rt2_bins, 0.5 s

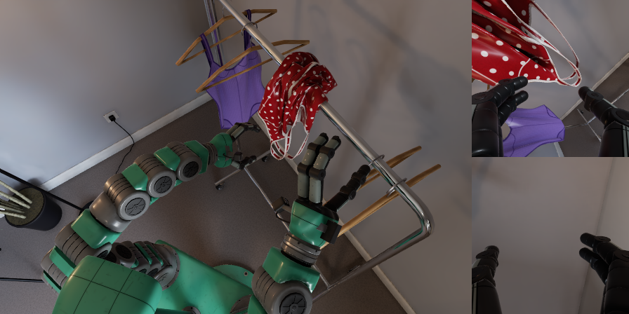R 357 -282 1711, 94 -3 33, -27 53 80, 113, tips 0 -81 143, 12 49 147, -12 49 147. L 482 -34 1364, 74 -41 -54, -66 -24 -72, 71, tips 0 49 146, 12 -39 148, -12 -39 148. Camera 91 -286 2202, 35 29 -89, 46 -88 -11

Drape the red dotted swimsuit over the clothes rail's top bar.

0 128 128 128 128 128 128 27 128 128 128 128 128 128 128 128 128 73 160 148 98 128 143 0 128 144 128 128 111 128 128 110 128
